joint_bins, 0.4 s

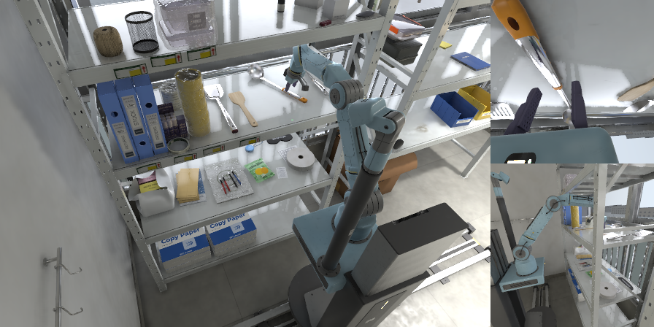R joints 3 35 5 63 -19 81 -49, 693 24 1211, 23 12 -96, -44 90 1, 49. Torso joints 579. Base. Camera -438 670 2036, 64 -24 -72, -35 -94 0

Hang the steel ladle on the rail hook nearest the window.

133 154 137 98 149 97 132 123 128 128 128 128
